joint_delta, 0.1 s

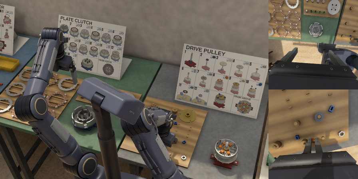R joints -79 49 -63 121 35 46 7, 334 -54 32, 0 0 -100, -19 -98 0, 12. L joints -15 -5 -21 75 -23 107 -13, 323 392 356, 0 0 -100, 0 -100 0, 110. Torso joints 476. Base. Camera -654 -397 1432, 65 30 -70, 37 -93 -6

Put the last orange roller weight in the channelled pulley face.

R481487473491481529520488 B500500500
